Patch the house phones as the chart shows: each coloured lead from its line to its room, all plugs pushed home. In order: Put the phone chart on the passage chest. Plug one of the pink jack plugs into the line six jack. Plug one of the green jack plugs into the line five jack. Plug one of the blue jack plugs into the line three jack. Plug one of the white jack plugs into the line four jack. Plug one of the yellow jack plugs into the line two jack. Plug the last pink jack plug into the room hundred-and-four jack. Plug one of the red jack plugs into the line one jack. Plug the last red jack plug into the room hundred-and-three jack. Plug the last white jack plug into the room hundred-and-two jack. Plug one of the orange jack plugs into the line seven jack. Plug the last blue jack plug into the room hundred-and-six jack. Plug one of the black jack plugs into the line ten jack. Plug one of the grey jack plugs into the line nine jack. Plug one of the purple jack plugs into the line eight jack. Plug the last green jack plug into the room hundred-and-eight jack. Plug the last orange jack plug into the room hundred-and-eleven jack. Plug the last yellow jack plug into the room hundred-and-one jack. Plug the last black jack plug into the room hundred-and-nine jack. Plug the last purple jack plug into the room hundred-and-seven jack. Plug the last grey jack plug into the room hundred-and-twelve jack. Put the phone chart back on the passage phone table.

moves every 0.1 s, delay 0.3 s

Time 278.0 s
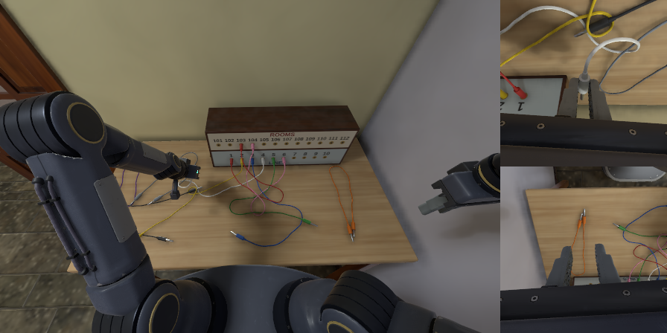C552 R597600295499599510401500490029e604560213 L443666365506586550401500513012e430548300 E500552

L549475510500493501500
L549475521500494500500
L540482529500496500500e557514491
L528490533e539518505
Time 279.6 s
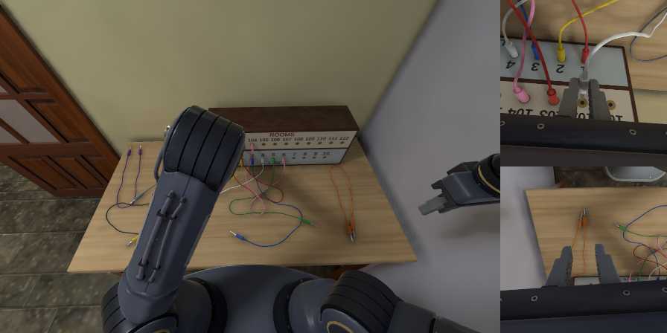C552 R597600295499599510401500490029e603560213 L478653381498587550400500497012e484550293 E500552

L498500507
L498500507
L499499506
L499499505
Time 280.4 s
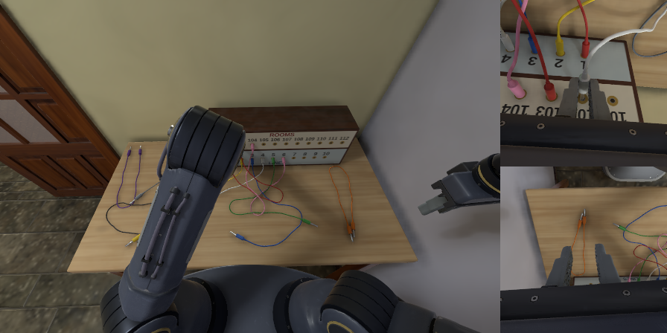C552 R597600295499599510401500490029e603560213 L477653385498587550400500497012e484552296 E500552

hold
hold
L499499503
L499499507
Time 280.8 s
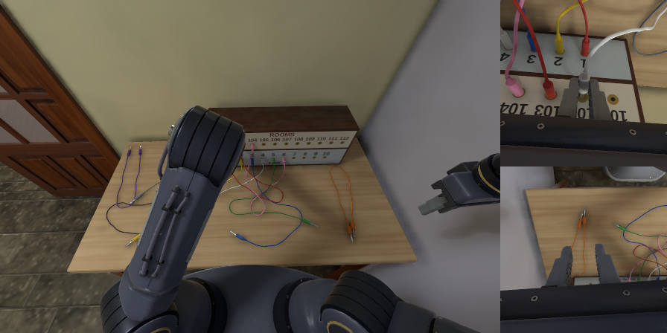C552 R597600295499599510401500490029e604560213 L477653386498587550400500497012e484552296 E500552

L499500510
L499500511
L499499512
L499499513
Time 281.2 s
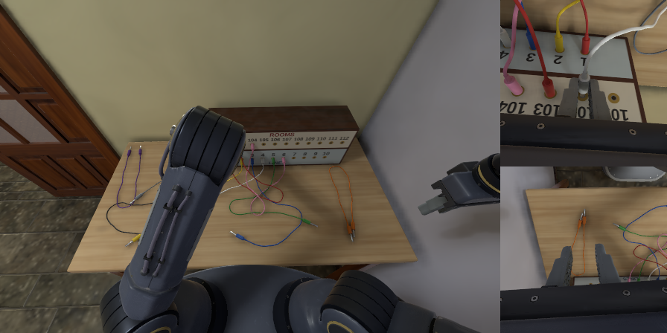C552 R597600295499599511401500490029e604560213 L477653388498587550400500497012e484554298 E500552

L499498515
L499498516
L499498514
L499498510
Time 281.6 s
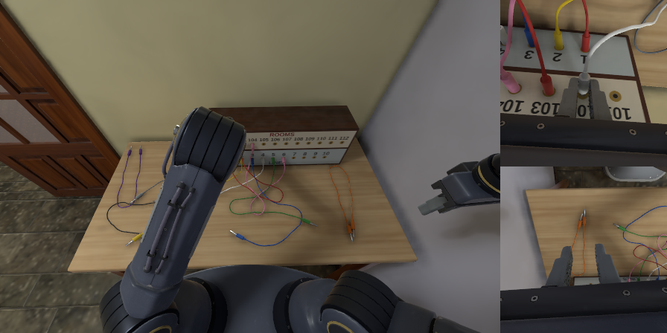C552 R597600295499599511401500490029e604560214 L477653391498588548400500497013e484556301 E500552

hold
hold
hold
L499498506
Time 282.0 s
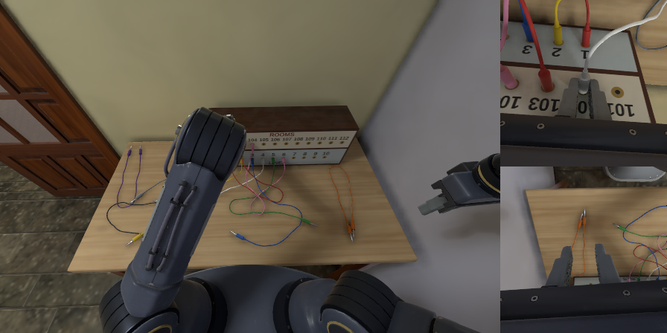C552 R597600295499599511401500490029e604560214 L477654393498588548400500497012e484557302 E500552

L499498502
L500498501
L500498499502500500516
R499499499
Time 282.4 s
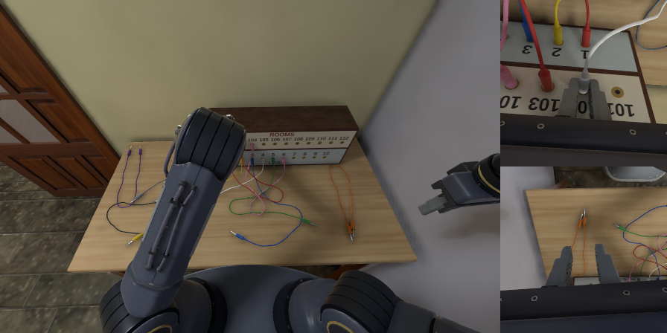C552 R597600295499599511401500490029e604560214 L477654393498588548400500497012e484556302 E500552

hold
hold
hold
hold
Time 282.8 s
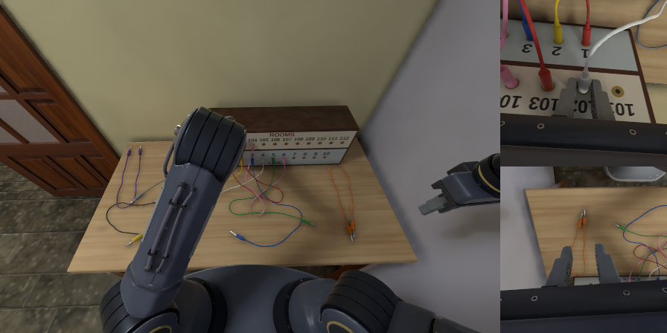C552 R597600295499599510401500490029e604560213 L477653392498587550400500496025e484556300 E500552

hold
hold
L498500498
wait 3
R498506501501491500487 L498490490
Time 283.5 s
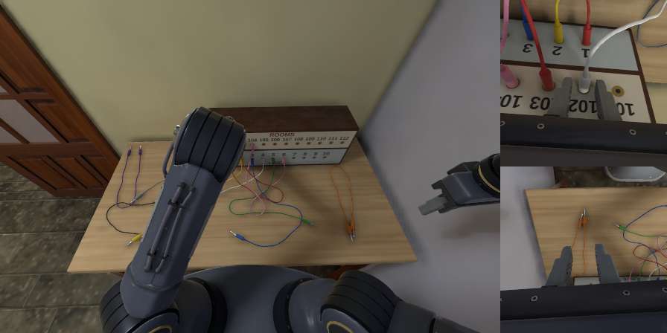C552 R597600295499599510401500490029e603560213 L477653392498587550400500497028e484555300 E500552

R498514504501481500500 L496480481
R498522506502471500500e519517507 L490473471499501500500
R497526507502465500500e523521509 L483474466497501500500
R496528508502463501500e524523511 L472475460495500500500
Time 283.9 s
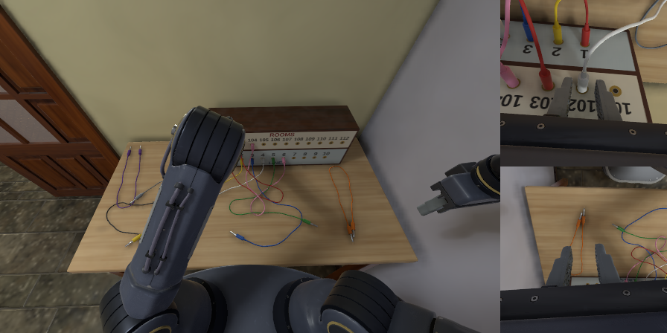C552 R596603296497599511403500477028e605562213 L477650388498587550400500497028e483552296 E500552

R497529508502462501500e524524513 L462475454494500500500
R497529508502462501500e524526516 L457475450493501500500
R497528507502462501500e523528518 L457475449493501500500
R497529507501461501500e522529520 L456474448493501500500
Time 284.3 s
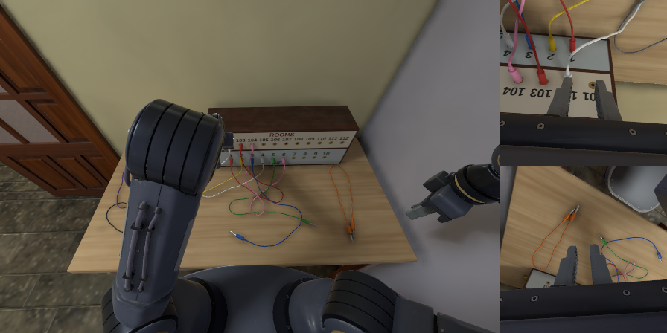C552 R596613299491599510422499437016e612568216 L468640375499589546400500498028e477543287 E500552

R497528507501462501500e520528521 L457474450493501500500
R497528507501462501500e519528523 L456474450493501500500e467487455
R498528507501462501500e517529523 L456475450493501500500e469491454
R498526506500465501500e514527523 L459478452493501501500
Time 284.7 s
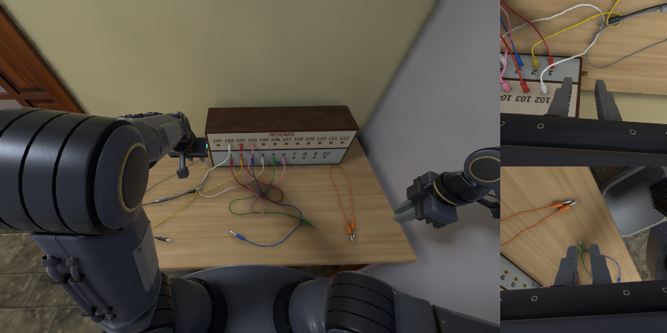C552 R595625303484599505466500406016e622579224 L452630355500592538400500499028e463533271 E500552

R498525506500467501500e510521521 L461479454493500501500e494499464
R499525506500467501500e505508518 L462478456493500501500e514501472
R500527506500465501500e505509520 L459475453493501501500e521502476
R500528506499463501500e506513524 L457474450493501501500e523503482
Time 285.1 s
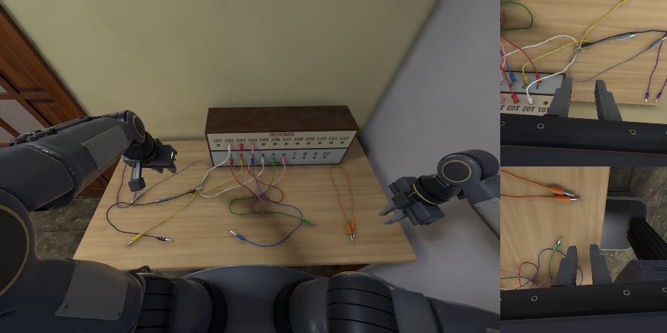C552 R594638306481598495524500403016e630593236 L433619333501596528400501501028e450529248 E500552

R499528507499462501500e504508525 L456473449493501501500e528503494
R500528507499462501500e503507525 L457474451493501501500e528503506
R500528507499462501500e502510525 L458475452493501501500e522503514
R500529508499461501500e501506526 L463478458494500500500e521503526
